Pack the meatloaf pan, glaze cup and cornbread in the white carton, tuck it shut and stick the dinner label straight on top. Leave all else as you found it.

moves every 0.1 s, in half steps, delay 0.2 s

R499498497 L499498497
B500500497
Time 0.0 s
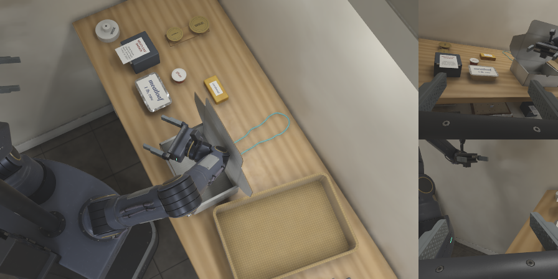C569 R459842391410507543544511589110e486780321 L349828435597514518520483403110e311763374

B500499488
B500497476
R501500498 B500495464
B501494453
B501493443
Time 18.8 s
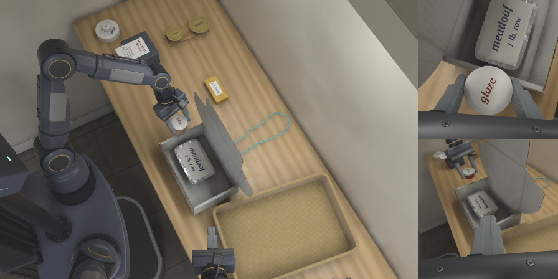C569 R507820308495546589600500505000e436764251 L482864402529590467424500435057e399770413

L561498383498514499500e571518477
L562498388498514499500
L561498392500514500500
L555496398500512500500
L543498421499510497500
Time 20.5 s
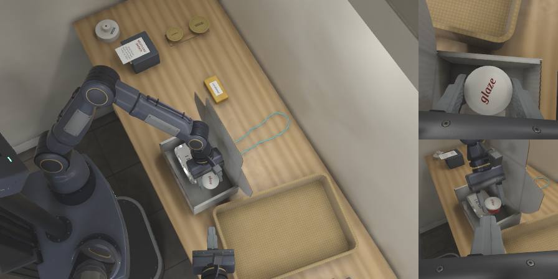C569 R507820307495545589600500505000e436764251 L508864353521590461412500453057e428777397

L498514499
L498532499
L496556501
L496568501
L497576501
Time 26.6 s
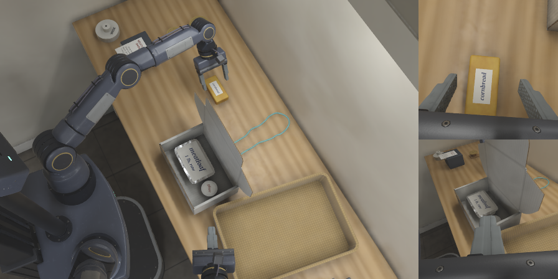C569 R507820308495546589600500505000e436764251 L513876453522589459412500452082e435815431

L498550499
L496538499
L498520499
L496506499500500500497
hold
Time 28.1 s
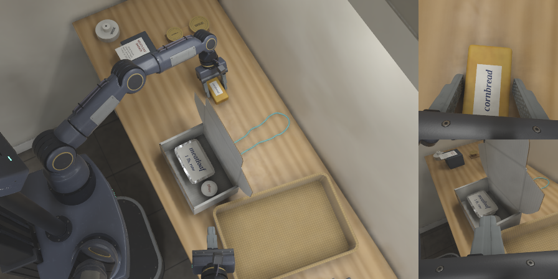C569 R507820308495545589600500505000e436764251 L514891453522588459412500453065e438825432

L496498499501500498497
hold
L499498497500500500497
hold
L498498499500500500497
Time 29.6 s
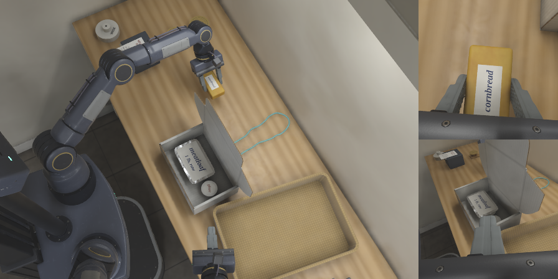C569 R507820308495545589600500505000e436764251 L508872450522589459412500453055e431809432

L384482476
L388492451e403422481
L409496419e416432468
L424498397e430438458
L453498381e452450455
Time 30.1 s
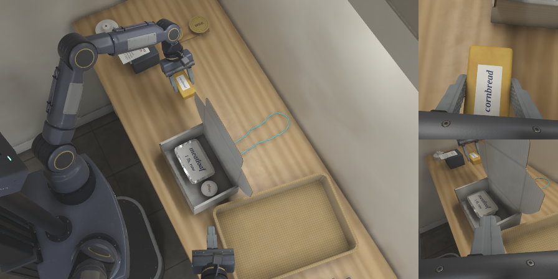C569 R507820308495545589600500505000e436764251 L480864442523588459412500452055e407785429

L479498373e471462459
L509498377e497478470
L535498381
L553498389
L562498388500500500500
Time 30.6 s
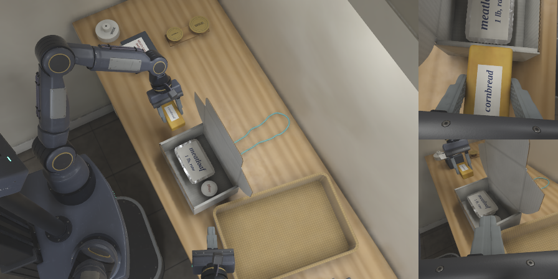C569 R507820308495545589600500505000e436764251 L475864411522589459412500452055e396773418

L560498395
L558498401
L547498421
L531498445
L516496471
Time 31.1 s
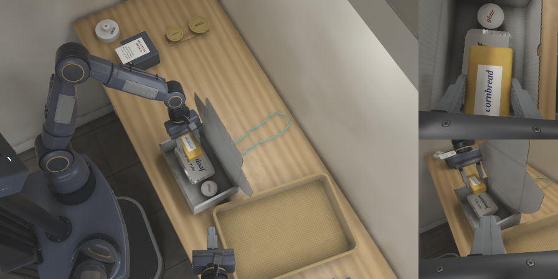C569 R507820308495545589600500505000e436764251 L491864383522589459412500453055e409773413

hold
L498498499
hold
hold
hold
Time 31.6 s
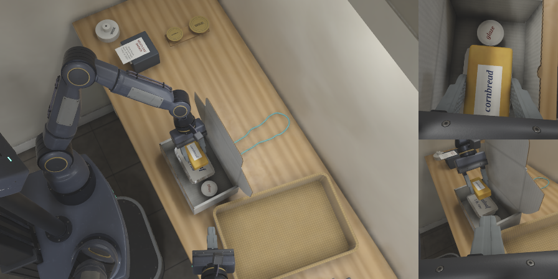C569 R507820308495545589600500505000e436764251 L494864378522589459412500452055e413774410

hold
L497498501
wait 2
L497500501
L497514501
L497530501
L498546499
L498556499e526524517
L497552501
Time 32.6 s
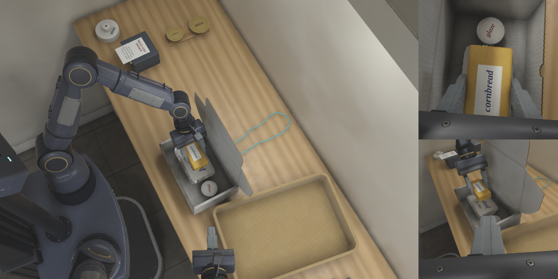C569 R507820308495545589600500505000e436764251 L494867378522589459412500452055e415775411

L497538501
L497526501
L498520499500500500523
L498512499
hold
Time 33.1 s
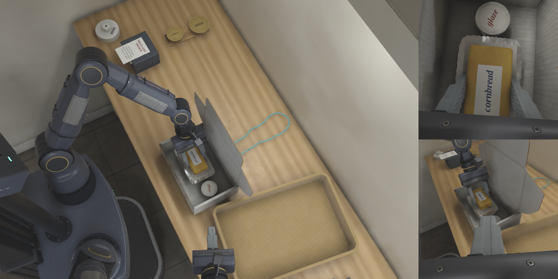C569 R507820308495545589600500505000e436764251 L494879378522589459412500452055e420780414

hold
hold
hold
hold
hold
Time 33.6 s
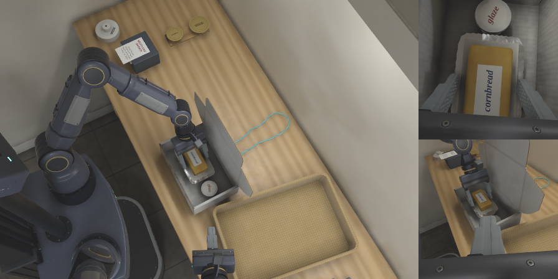C569 R507820308495545589600500505000e436764251 L494881378522589459412500452078e421781414

R505492518501504503500 L497480501
R513484542501510509500 L497456501
R525474571504516514500 L497424501
R536464594505520518500 L494402506499500497460
R540460608505524523500 L482402528495500496460
R544456617505526525500 L470412553491500495460
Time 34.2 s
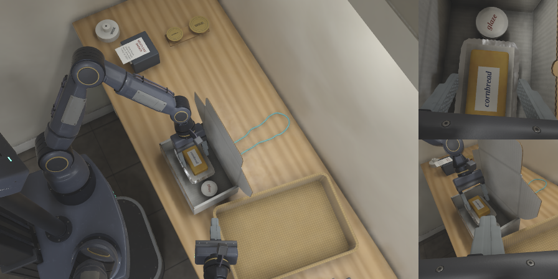C569 R509818313498545589600504500000e438765251 L494875378522589459412500452078e417777412

R545456620505528525500 L457432581485498493500
R547456621505528523500 L448448594482498492466
R544458616505528523500 L444458600482498492500
R543462613507526523500 L444456601482498490500
R537484605505520516500 L443456603480498489500
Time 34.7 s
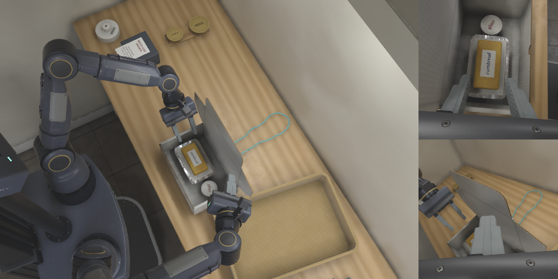C569 R521807346509542590594527478000e449767254 L486852393527583451413500451040e399771414

R529510592503514509500 L453460598480498489500
R518522567 L482466587482500492500
R510524541 L513472576484502492500
R505516516 L551482557485504493500e548550554
R501506504500500500500 L574488543488504492500
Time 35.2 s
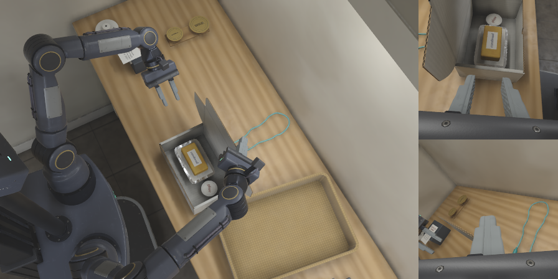C569 R530804370517541590585540465000e463771265 L474842417535572440414500450035e389772419

L571494528489502494500
L549496516493502496500
L522498505
L504498499
R497498497
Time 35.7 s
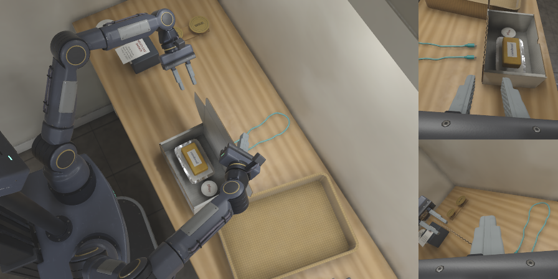C569 R531807374517541590585540465000e464772267 L489839431537562431412500453035e402785430

hold
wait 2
R499498497 L499498496
hold
hold
R499498497 L499498497
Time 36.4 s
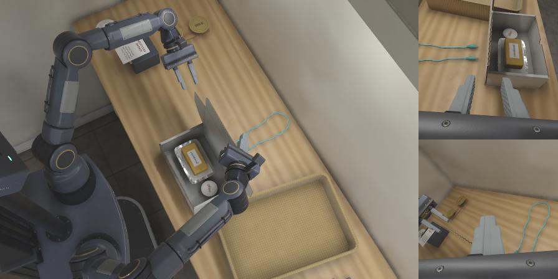C569 R531807374518541590585540465000e464772267 L490839431537562431412500453035e403785430

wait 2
R492508493
R487518489
R481520487503500497500
R477516486505500491500
R475508486509500484500
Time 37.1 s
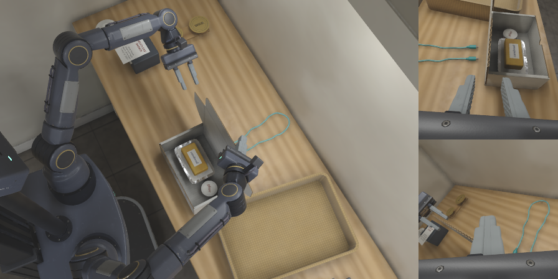C569 R529809373518541590585540465000e464772266 L490839431537562431412500453035e403785430

R473502485511500478500e497510457
R471504484513500475500e504518451
R470506484515498473500e512526445
R470514484516498471500
R471520486516500471500
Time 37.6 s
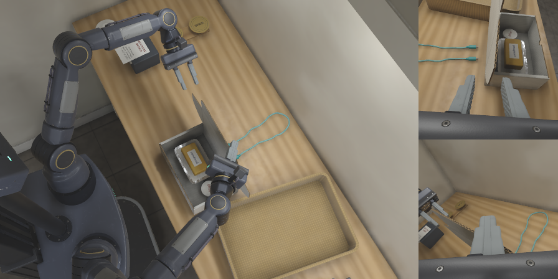C569 R523810369524528593591528468000e462773256 L490839431537562431412500453035e403785430

R471532486513500473500
R471544486509498480500 L502500501
R475548486506500487500
R475544486506500494500e565670456
R477548486e539628477
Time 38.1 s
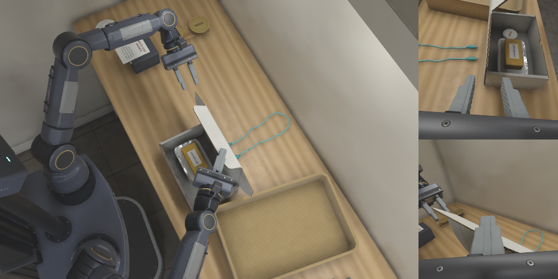C569 R515815365528511595595510471000e476796236 L490839431537562431412500453035e403785431

R484554491e524596491
R490554497
R500548500
R501532503
R500500500
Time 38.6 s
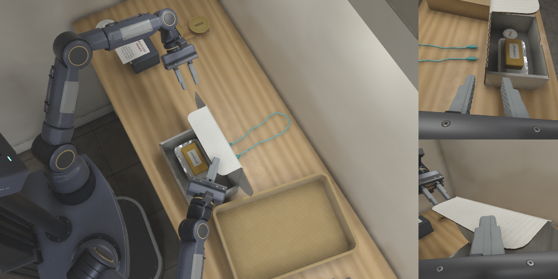C569 R511828362528508596595509471000e486829229 L490839431537562431412500453035e403785430

R498468499
R504446501
R511442497
R517450480
R522458465498498499535e407330507
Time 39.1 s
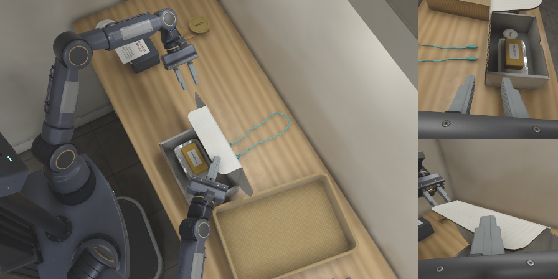C569 R512823363528509596595509471000e485825229 L490839431537562431412500453035e403785430

R524474458494490498500e391314538
R524488459489482496500e410354557
R524498458485478495500
R531506449478468495500
R538514437472458495500
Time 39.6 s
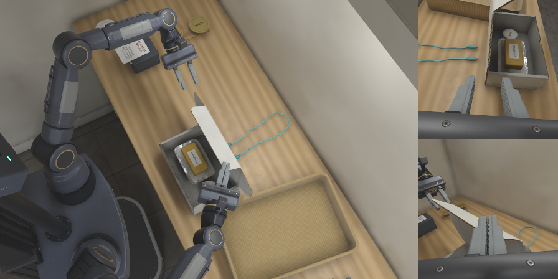C569 R518816354520514597598506479009e464786235 L490839431537562431412500453035e403785430

R540522431468454494500 L499498497
R541526432466452493500
R545536441465452493500
R549550455467454491500
R547568478469460492500
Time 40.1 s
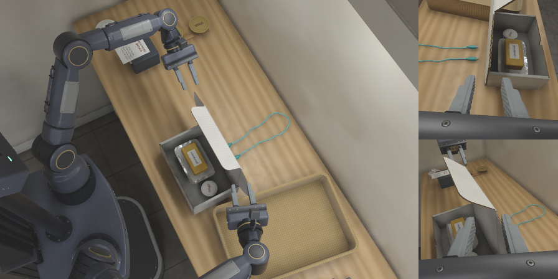C569 R530820338485539591599499516035e469784244 L490839431537562431412500453035e403785430

R546578496473464491500
R532566506482474492500
R519542506489484494500
R508520502493492496500
hold
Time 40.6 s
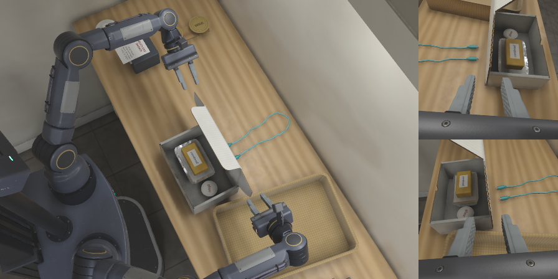C569 R541837334464560571589500545035e490800259 L490839431537562431412500453035e403785430

hold
hold
R490510511 L503510484
R482522523 L510522470
R476530534 L516530459
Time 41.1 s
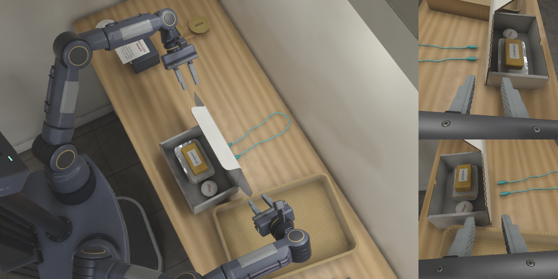C569 R542839334463562569588500547035e492801262 L490839431537562431412500452035e403785430

R474534540502500501476 L519534456500500500476
R474534540 L518534458
R481528532 L516528465
R484520522500506500500e499500496 L511520472500494500500
R485512514500514500500e491490482 L505514478500488500500
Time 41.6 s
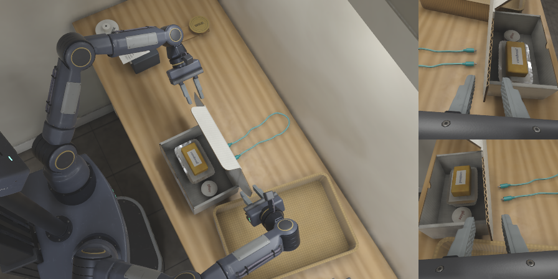C569 R537847343462561569588500547035e491801262 L494847421537562431412500453035e405785429

R484506503501526498500e475472468 L495506484500476500500
R484500497501536498500e461460460 L489502490500464500500
R483498494500542500500 L486498491500456500500
R484498497500544500500 L487496489501456498500
R484500497500546500500 L489498488500456500500
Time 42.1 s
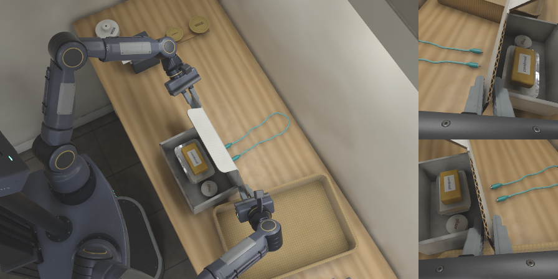C569 R532850346478561576596500528011e486796256 L495850416551561439423500436011e401781427

R484498497500544500500 L489498488500456500500
R485496499500544500500 L490498486500454500500
R484496503500546500500 L492496485500454500500
R482496505500544500500 L493496483500456500500
R483496507500544500500 L495498484500456500500
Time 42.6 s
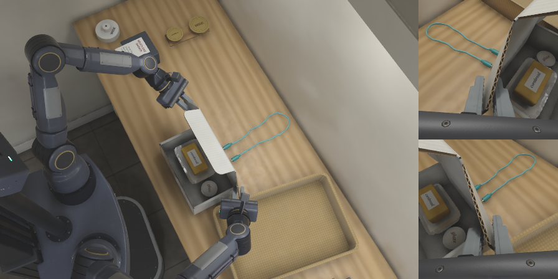C569 R529851346510562578599500487012e473783251 L493850413571561465456500410011e389771417

R485498508500540500500 L495498484502458501500
R485498508500534500538 L495498484502466501539
R483496507500524500500 L495498482500478500500
R480496508501512498500 L496498480501488498500
R480496510 L495498477
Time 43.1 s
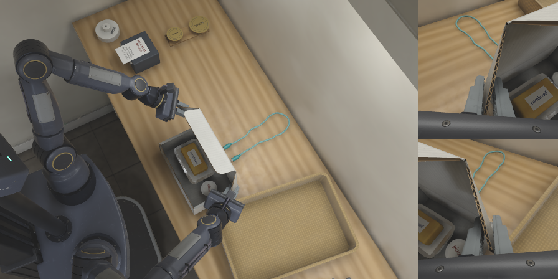C569 R526851347536562570588501453011e462773254 L492850410578562492490500400011e384767410

R478498510498500499500 L495498477500498500500
R479498508 L495498477
R479498508500500500500 L495498477
R480498508 L497498478500502500500
R481498513500498500500 L499498479
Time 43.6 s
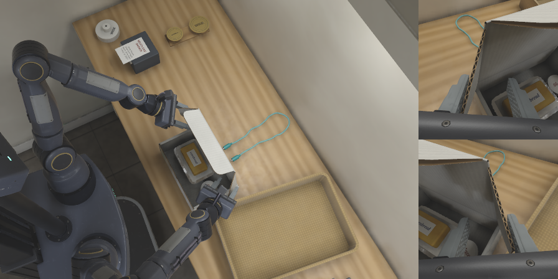C569 R521850349539562568587500451050e458770257 L491850404579562495494500400050e383766409

R482498515500496500500 L501498477500504500500
R482498517500494500500 L504498476500506500500
R484500518500492500500 L507498473500508500500
R486500517500492500500 L507498479500510500500
R497498501500490500500 L499498497499512497500
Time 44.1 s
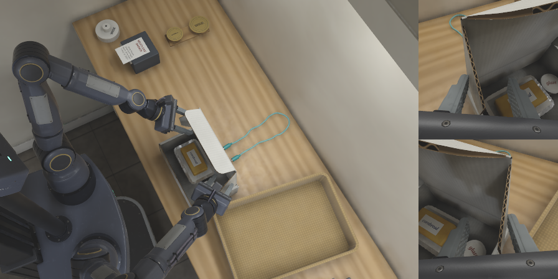C569 R517850351538562569588500452051e457769259 L491850400578562494492500400051e383766408

R509498484500488500500 L490498518499512497500
R524498472502486501500 L488496536500514500500
R533496469502484501500 L494494544500516500500
R540492469500486500500e522524471 L497492547500514500500
R536486468500486500500e516520476 L492488550500512500500
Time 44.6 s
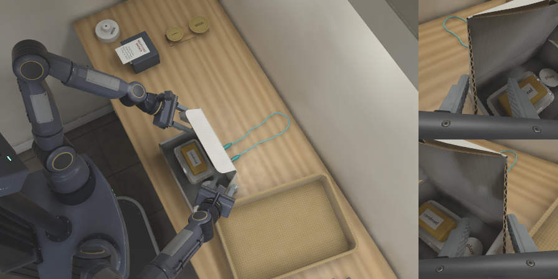C569 R520850349531562573592500461050e460772255 L490850403577562486482500402050e382766409

R522472452500484500500 L472472546500514500500
R505458441500482500510 L454458538500518500510
R498454442501480498500 L452456531500520500500
R504464457504476499500 L465464529499524497500
R520480483508464501500 L497482528496536494500
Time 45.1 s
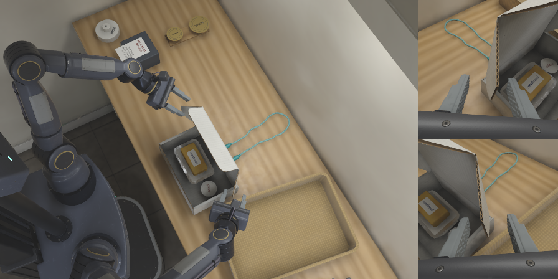C569 R526844338520562576597500475050e460775248 L484843415575561475468500405050e379766408

R534496505510454501500 L525496527492548491500e555538571
R543506516512446502500 L539506528490554491500e572556589
R545508517514442502500 L539506530491558489500
R544506514514442502500 L536506526491558489500
R541504511515448501500 L532506525491552489500
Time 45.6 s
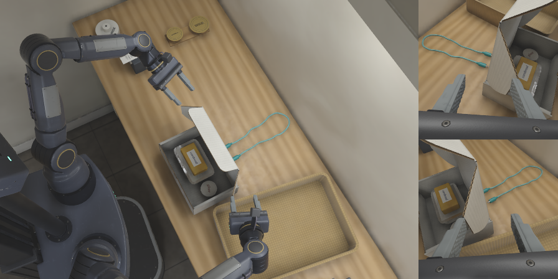C569 R534841336488555583599501513060e473786246 L487841422563555445435499424060e386772419

R529504507511460499500 L523504520492540491500
R518502504506474500500 L513502513496526494500
R506498500502488501500 L503496505499512497500
R501498498502496501500
hold
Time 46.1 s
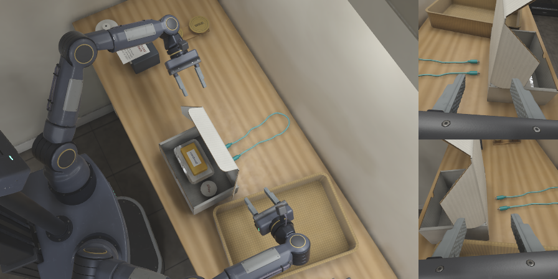C569 R542842339458547577588499548060e495809260 L494842428541547422412501453060e405790434

R498498499
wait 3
R496496501
hold
hold
R498500499
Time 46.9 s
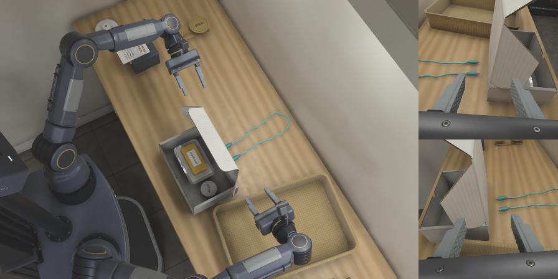C569 R542842339457547577587499549060e496810261 L494842428541547422411501454060e406791435

hold
R492504506 L499502489500502500500
R481510519 L502508473
R472514529 L505514460500504500500
R467514531500496500500 L505514453501506498500
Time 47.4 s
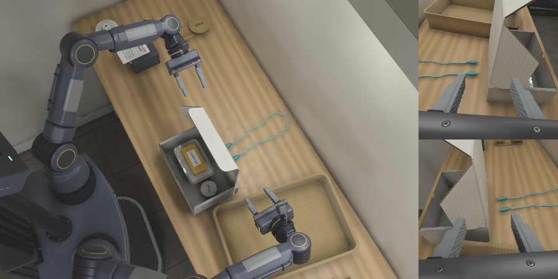C569 R541843340457547577587499549060e495810261 L494843427541547422411501454060e406791435

R467508525501492498500e501502503 L502512454501508498500
R465504522501488498500e504506508 L497506457500512500500
R465500516500484500500 L494500462500516500500
R462500513500482500500 L491498463500518500500
R461498515501480498500 L491500463500518500500
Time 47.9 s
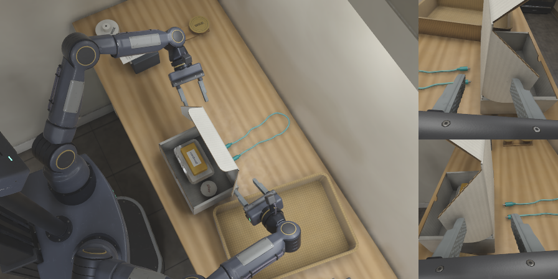C569 R533846347452547574584499554060e495809261 L495846416535547419408501461060e407790433

R463498515501480498500 L492498461500520500500
R468498519500480500500 L497498463500520500500
R472498522500480500500 L503498465500520500500
R470500520501480498500 L500500466501518496500
R469504511502486494500 L488504471504512493500
